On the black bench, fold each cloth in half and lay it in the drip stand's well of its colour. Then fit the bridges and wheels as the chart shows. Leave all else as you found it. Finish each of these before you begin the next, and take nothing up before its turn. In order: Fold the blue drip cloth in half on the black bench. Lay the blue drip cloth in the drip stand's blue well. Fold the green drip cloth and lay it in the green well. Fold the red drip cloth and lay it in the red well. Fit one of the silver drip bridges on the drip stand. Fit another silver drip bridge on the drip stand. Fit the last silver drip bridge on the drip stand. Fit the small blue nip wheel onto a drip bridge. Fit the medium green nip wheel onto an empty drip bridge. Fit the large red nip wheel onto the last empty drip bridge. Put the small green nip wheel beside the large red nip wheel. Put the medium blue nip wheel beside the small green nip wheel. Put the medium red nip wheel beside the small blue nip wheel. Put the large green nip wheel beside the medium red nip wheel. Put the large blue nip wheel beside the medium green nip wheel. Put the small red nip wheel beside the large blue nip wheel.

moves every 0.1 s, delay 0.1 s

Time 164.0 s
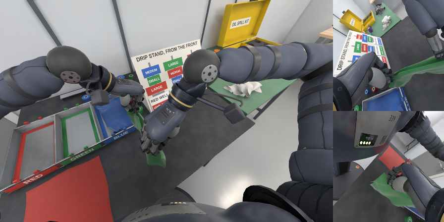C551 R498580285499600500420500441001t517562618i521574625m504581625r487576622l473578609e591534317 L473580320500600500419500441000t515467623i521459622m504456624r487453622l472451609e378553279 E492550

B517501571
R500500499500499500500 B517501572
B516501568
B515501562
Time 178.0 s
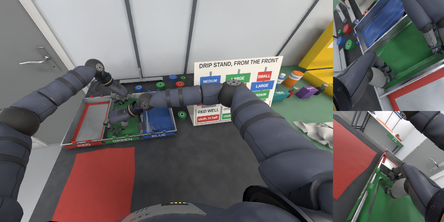C551 R441621322470595496406469486019t513536623i521562623m504578624r487572622l472575609e556566325 L433620365470595496406469486000t514461621i520452625m504448625r488446622l471444609e396567294 E492550

Li500496502m500495500r500496500l500495500
Lm500495500r500496500l500494501
Li500496501m500495500r500496500l500494501
Li500496501m500495500r500496500l500494500
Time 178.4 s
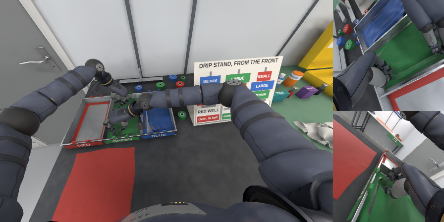C551 R441621322470595496406469486019t513536623i521562623m504578624r487572622l472575609e556566325 L433620365470595496406469486000t516456619i520446626m504442625r488442622l471438609e396567294 E492550

Li500496501m500494501r499496499l501495500
Li500496501r499495500
R500499500 L500499500i500496500
R500498500 L501497500i501496501
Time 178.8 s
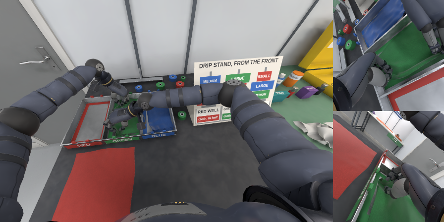C551 R441621322470595496406469486020t513535623i521562623m504578624r487572622l472575609e556566325 L433620365470595496406469486000t517453618i520441628m504436625r487436621l472433609e396567294 E492550

R500496500e500494501 L501495500i501496501
R500494500 L501493500i501496500r500499500
R500492500 L500493500i500496501
R500493500 L500494500i500496501
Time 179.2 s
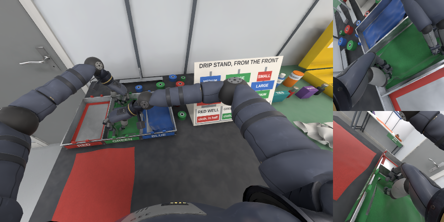C551 R441619322470595496406469486023t512532624i521562623m504578624r487572622l472575609e556564325 L433618365470595496406470486000t517452618i521439628m504436626r487435622l472433609e396566294 E492550

Li500496501
Li500496501
Li500496500
R500498500t503486500i500514503m500498501r500504500l500503500 L500498500t498520507i500498498m500498500r500498500l501498500
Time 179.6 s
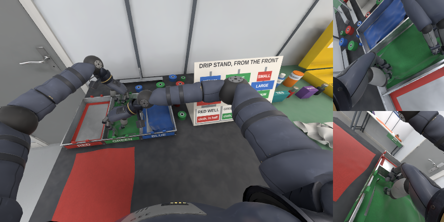C551 R441618322470595496406469486023t512532624i521562623m504578624r487572622l472575609e556564325 L433617365470595496406470486003t517452618i521433629m504436626r487435622l472433609e396565294 E492550

R500493500t503478500i500522503m500506501r501512500l500511500 L500493500t498529507i500492497m500489500r500490500l501490500
R500487500t502471500i500528502m500515501r501518500l501515499 L500487500t498534505i500485497m500486500r500486500l499482500
R500482499t500479500i500520500m500515500r500518500l501513498 L500482500t500531501i500480499m500481500r500480500l499477499
R500480499500501498500m500510500 L500480499500501498500t500522500i500480499m500480500r500484501l500482497
